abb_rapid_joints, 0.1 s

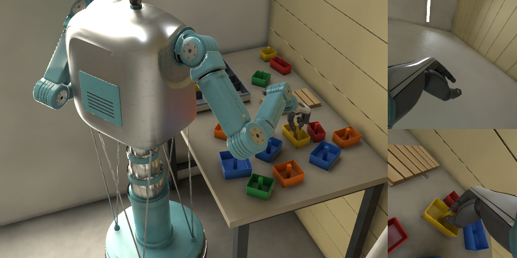R joints -21 45 13 120 19 -68 48, 358 -459 60, 0 0 -100, 86 -52 0, 1, tips 15 34 124, 16 57 125, 7 44 69. L joints -48 -2 12 139 -6 35 17, 305 269 291, 99 -1 -10, -10 0 -99, 11, tips 15 -29 124, 15 -65 125, 6 -44 74. Torso joints 356. Base. Camera -899 -946 1107, 62 48 -62, 59 -81 -3
T_ROB_R: MoveAbsJ [-21.4,44.9,13.1,120.3,19.0,-67.6,48.2], vmax, fine, tool0;
T_ROB_R: g_MoveTo 1.4;
T_ROB_R: Set_thumb [15.2,33.9,124.1];
T_ROB_R: Set_index [15.9,57.0,125.3];
T_ROB_R: Set_middle [6.6,43.6,68.8];
T_ROB_L: MoveAbsJ [-47.7,-2.0,12.1,139.2,-6.1,35.4,17.3], vmax, fine, tool0;
T_ROB_L: g_MoveTo 10.7;
T_ROB_L: Set_thumb [14.8,-28.7,124.4];
T_ROB_L: Set_index [15.1,-65.3,125.4];
T_ROB_L: Set_middle [5.9,-43.6,73.8];
Set_torso [356.2];
Set_base [0.0,0.0,0.0];

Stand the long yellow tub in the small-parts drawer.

T_ROB_R: MoveAbsJ [-22.1,47.1,15.1,123.1,21.3,-70.3,49.2], vmax, fine, tool0;
T_ROB_R: g_MoveTo 0.0;
T_ROB_R: Set_thumb [16.1,44.1,120.8];
T_ROB_R: Set_index [17.7,46.9,121.6];
T_ROB_R: Set_middle [6.6,43.6,65.8];
T_ROB_L: MoveAbsJ [-47.7,-2.0,12.1,139.0,-6.1,35.5,17.3], vmax, fine, tool0;
T_ROB_L: g_MoveTo 10.9;
T_ROB_L: Set_thumb [15.1,-29.3,124.4];
T_ROB_L: Set_index [14.9,-64.9,125.4];
T_ROB_L: Set_middle [5.8,-43.7,74.0];
Set_torso [357.0];
Set_base [-0.1,-0.1,0.0];
